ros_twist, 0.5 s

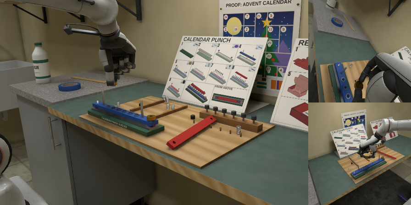R 526 116 999, 2 1 -100, 74 67 2, 9, tips 24 44 154, 25 85 156, 9 63 90, -15 60 80, -31 60 72. Base. Camera -57 -750 1229, 63 72 -28, 74 -67 -5

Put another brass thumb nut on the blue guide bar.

twist: {linear: {x: 0.007, y: 0.215, z: -0.047}, angular: {x: 0.01, y: -0.01, z: 0.25}}
gripper: {position: 0.000}
thumb: {thumb_x: 0.000, thumb_y: 0.000, thumb_z: 0.000}
index: {index_x: 0.000, index_y: 0.000, index_z: 0.000}
middle: {middle_x: 0.000, middle_y: 0.000, middle_z: 0.000}
ring: {ring_x: 0.000, ring_y: 0.000, ring_z: 0.000}
little: {little_x: 0.000, little_y: 0.000, little_z: 0.000}
cmd_vel: {linear: {x: 0.000, y: 0.000}, angular: {z: 0.000}}
